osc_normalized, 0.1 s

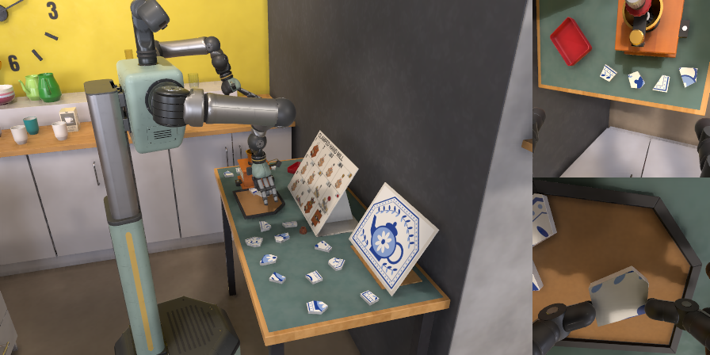R 440 -18 65, 5 -3 -100, 6 -100 4, 38, tips 0 -29 130, 23 78 145, 0 26 131, -23 79 145. L 493 358 324, 28 -21 -94, -93 16 -32, 126, tips 0 76 145, 23 -103 129, 0 -74 147, -23 -103 129. Base. Camera -146 -1482 903, 34 83 -44, 92 -39 -3

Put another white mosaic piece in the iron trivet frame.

[0.041, 0.119, -0.032, 0.002, 0.001, 0.035, 0.63, 0.000, 0.000, 0.000, 0.000, 0.000, 0.000, 0.000, 0.000, 0.000, 0.000, 0.000, 0.000, 0.000, 0.000, 0.000, 0.000, 0.000, 0.000, -1.00, 0.000, 0.000, 0.000, 0.000, 0.000, 0.000, 0.000, 0.000, 0.000, 0.000, 0.000, 0.000, 0.000, 0.000, 0.000]
